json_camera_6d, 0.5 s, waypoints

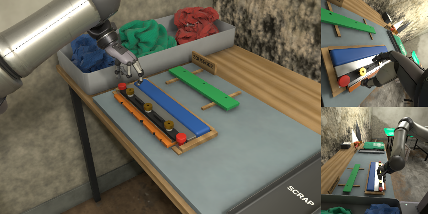R -96 -86 980, 2 82 57, 88 25 -40, 61, tips 13 2 104, 20 74 105, 5 77 105, -8 34 55. Base. Camera 582, -3 -82 -57
{"arm": {"position": [-0.096, -0.086, 0.980], "rotation": [0.477, -0.507, 0.718, 0.879, 0.255, -0.404], "gripper": 0.061, "thumb": [0.013, 0.002, 0.104], "index": [0.020, 0.074, 0.105], "middle": [0.005, 0.077, 0.105], "ring": [-0.008, 0.034, 0.055]}, "base": [0.000, 0.000, 0.000]}

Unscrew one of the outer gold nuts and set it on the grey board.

{"arm": {"position": [-0.095, -0.068, 0.993], "rotation": [0.497, -0.501, 0.709, 0.868, 0.266, -0.420], "gripper": 0.040, "thumb": [0.013, 0.011, 0.105], "index": [0.020, 0.064, 0.105], "middle": [0.005, 0.066, 0.105], "ring": [-0.008, 0.034, 0.055]}, "base": [0.000, 0.000, 0.000]}
